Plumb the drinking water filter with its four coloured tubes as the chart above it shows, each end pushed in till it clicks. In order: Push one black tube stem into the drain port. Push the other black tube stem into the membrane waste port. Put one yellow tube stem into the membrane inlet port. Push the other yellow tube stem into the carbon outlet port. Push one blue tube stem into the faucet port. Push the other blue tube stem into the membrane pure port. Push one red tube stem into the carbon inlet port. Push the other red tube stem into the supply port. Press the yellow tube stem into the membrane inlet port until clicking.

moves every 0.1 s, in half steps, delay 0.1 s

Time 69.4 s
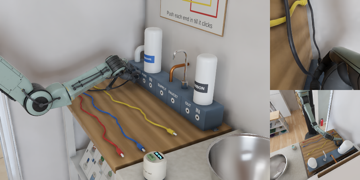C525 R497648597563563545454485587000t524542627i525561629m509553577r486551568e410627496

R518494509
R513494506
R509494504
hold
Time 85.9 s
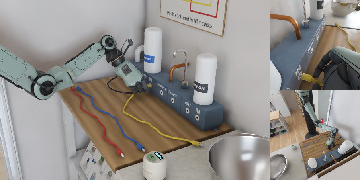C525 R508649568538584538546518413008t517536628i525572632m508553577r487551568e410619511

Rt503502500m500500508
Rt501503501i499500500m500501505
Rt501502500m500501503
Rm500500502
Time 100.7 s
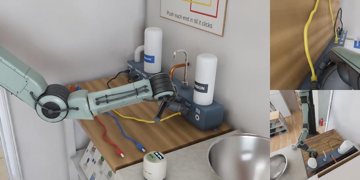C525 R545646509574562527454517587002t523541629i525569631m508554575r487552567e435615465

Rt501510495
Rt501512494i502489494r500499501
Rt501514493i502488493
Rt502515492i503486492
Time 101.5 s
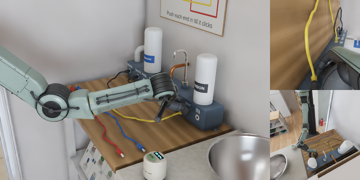C525 R546646509574562527454517587001t522541629i525569631m508554575r487551568e436614465

Ri504483490
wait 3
R504498501498496502500
R507498503t503519490i504482489
R511498506498498502500
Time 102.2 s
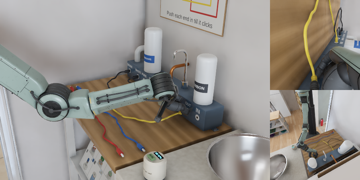C525 R546646510573562528453518586001t523541629i524569631m508554575r487551568e436613465

R518500509
R520498510
R523500512
R523500512
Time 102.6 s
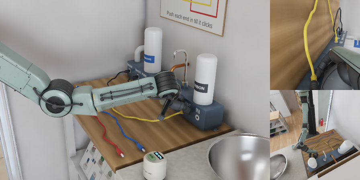C525 R548646510572563528452517586001t524541629i524569631m508554575r487551568e439610466

R522502510
hold
R513504506500500500500
R509506502
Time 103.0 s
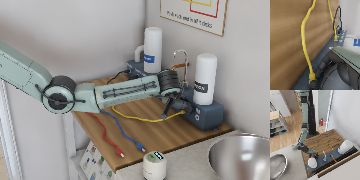C525 R550645512572563528451517586001t525541629i524568631m508554575r487551567e441608466

R504506501
R502506502
hold
hold
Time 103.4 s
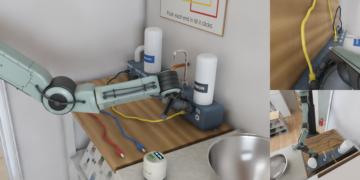C525 R550645512572563528451517586001t525541629i524568631m508554575r487551567e441609466

Rt500510495i502491495
Rt500500499i500499500
Rt500499500i500501500
R502506500t500499500
Rt500499500i500502500
Rt500498500i500502500
Rt500495500i499505500m500500501
Rt499493501i499508500m500499506r500499503
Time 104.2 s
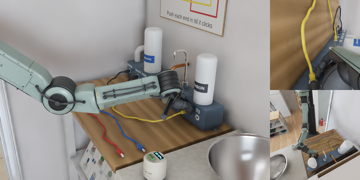C525 R550645512572563529451517586004t525539629i524571631m508554575r487551567e441609466

Rt498496500m500499507r500497509
Ri500505500m500500507r500498509
R502508502t498500500i500501500m500500507r500499508
Rt498500500m500500506r500500508
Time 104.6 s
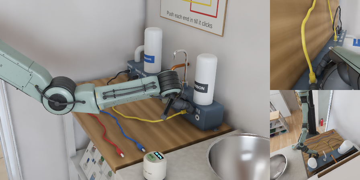C525 R550645511572563529451517586012t523534629i524578631m508553583r487548575e441609466

Rm500500505r500500509
R500508502r499501508
R494496499r499502506
R483476495r499502503
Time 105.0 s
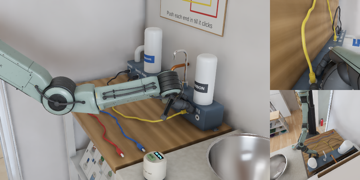C525 R549645511572563529451517586012t522535629i523578631m508553589r486548585e440609466

R475458486498502500500r500501499
R467454478500506500500r500500495
R466468472502516500500t501500500r501499494
R465488468504528497500
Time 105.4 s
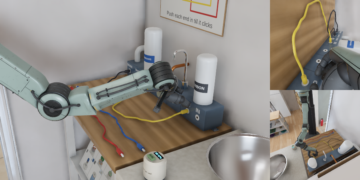C525 R543636507574563524457517588012t522535629i523578631m508553589r486549581e434616464

R463500466506538497500
R454502460507546497500
R448502453507552497500
R448504449507554497500
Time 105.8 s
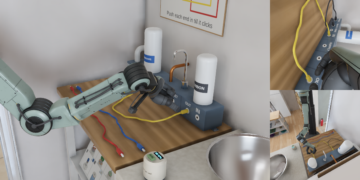C525 R535636498579561505484514598012t522535629i523578631m508553589r487548580e422626464

R448504449507554495500
R450506448507554495500
R450506448507554497500
R450506448507556497500
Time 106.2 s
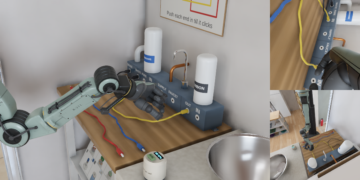C525 R523637485577559476524507597012t523535629i523578631m508553589r487548580e402638464

R450506448507556495500
R452508448507556495500
R454508448507556497500
R458510451506556497500
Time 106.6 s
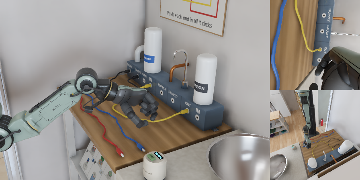C525 R512638472563560451562500579012t523535629i523578631m508553589r487548580e387643465

R464514458506552497500
R474530470504542497500
R484544481502530498500
R492534491500516500500
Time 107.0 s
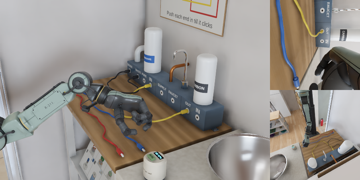C525 R504643464544562435585495553012t523535629i523578631m508553589r487548580e380644466

hold
R500500500
R500500500500500500500
R500502500
R505518493500498500500
R510534488500496500500
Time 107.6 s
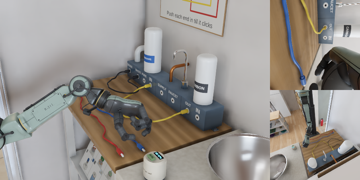C525 R503646463541562433587495549012t523535629i523578631m508553589r487548580e379644466

R508534488
R503528493
R500526498
R500522500
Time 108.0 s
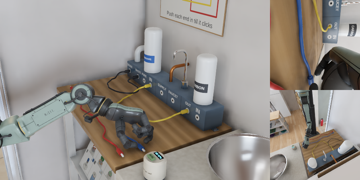C525 R505653461542562434586495550012t523535629i523578631m508553589r487548580e377645465

R500514502
hold
hold
Rt501503501i500496500
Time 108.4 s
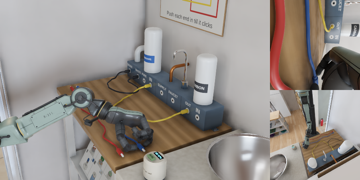C525 R505655461543561434586494550012t521535628i523578631m508553589r487548580e376645464

Rt502504501i501495500
Ri501494500
R500508498i501494499
Rt501502500i501494499
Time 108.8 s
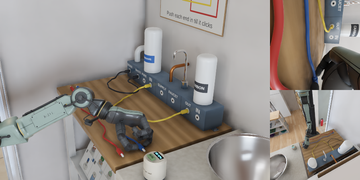C525 R505655461543561434586494550007t521538629i524575631m508553589r487548580e376645465

Rt501502500i501494500
Rt501502500
Rt501502500i501494500
Rt501499500i501494499
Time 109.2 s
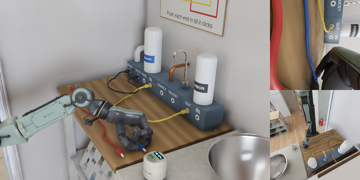C525 R505655461543561434586494551003t522540629i524571632m508553589r487548580e376645465

Rt501505497i501493496m500500499r500500499
Rt502512494i503488493m500499496r500500496
Rt502517491i503484490
Rt502516492m500500496r500500496
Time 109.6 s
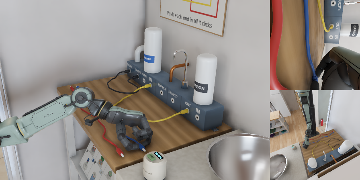C525 R505654461543561434586494550001t522541628i525570631m508552587r487548577e376645465

Rt502516493i500483491m500500496r500500497
Ri495486492m500500496r500500497
Ri497485491m500500496r500500497
Rt504517491i503483490m500500496r500501497
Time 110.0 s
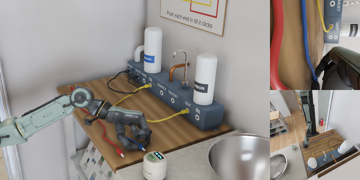C525 R505655461543562434586494550001t521541629i524569631m508552582r487548573e376645464

Rm500500496r500501497
R502496500
R502474502t502517491m500501498r499501498
R504458509498494500500t501515492i502484491m500501498r499501498
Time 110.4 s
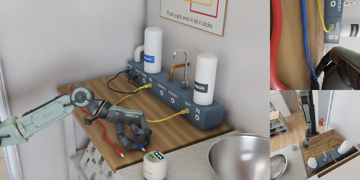C525 R505654461543562434586495551001t521541629i525569631m508552577r487549570e376645464

R504460524496484501500t500511494i501488493m500501498r500501498
R508468541494470501500t500507496i498492495m500501498r500501498
R513472561494458503500t502509496i496491495m500501499r500502499
R516476574493450503500t503512495i502488493
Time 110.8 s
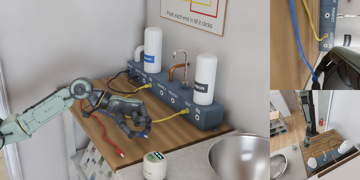C525 R507645468553560440576497564002t519540628i524569631m508554575r486551567e379644465

R519476578493446503500t503513494i503486491m500500501
R519480578494446503500t503515493i503484490
R518482576494446503500t503517492i504483489
R518488576493446503500
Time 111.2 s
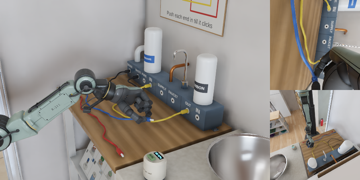C525 R511641486571558461546504589001t519541628i527568631m508554576r486552567e384643466

R521494578493446503500t503517492i501483489
R523502577495446505500i504481488
R522506575495446505500
R522508575493446503500
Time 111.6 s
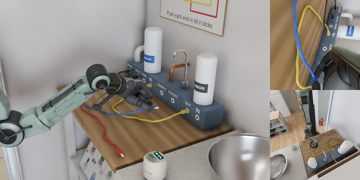C525 R516640505580559488507510599001t518541628i525568631m508554576r486552567e395640468

R522512575493446503500
R523514567495450505500
R524512554495458505500
R530514541496466503500
